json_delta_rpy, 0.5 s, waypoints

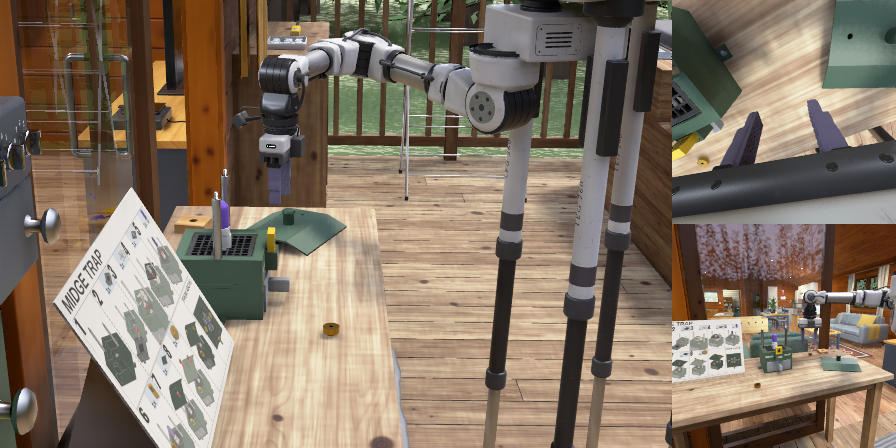R 665 -33 952, 1 0 -100, -48 -88 0, 52. Base. Camera 1023 1637 1504, -25 -91 -34, -96 27 1

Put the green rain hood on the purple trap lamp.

{"arm": {"position": {"x": -54.7, "y": -171.6, "z": -61.9}, "rotation": {"roll": -0.4, "pitch": 0.2, "yaw": -15.6}}, "base": {"forward": -0.2, "left": 0.2, "turn_left": 0.0}}
